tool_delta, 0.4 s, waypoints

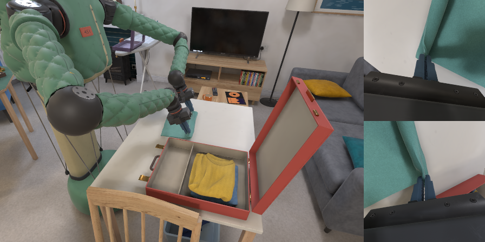R 50 624 820, 47 88 -6, 87 -47 -16, 4. L 77 622 1031, 46 88 -10, -87 47 13, 3. Base. Camera 668, 2 57 82, 100 -3 0

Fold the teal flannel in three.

R499479504475500498500 L500522505525498500501
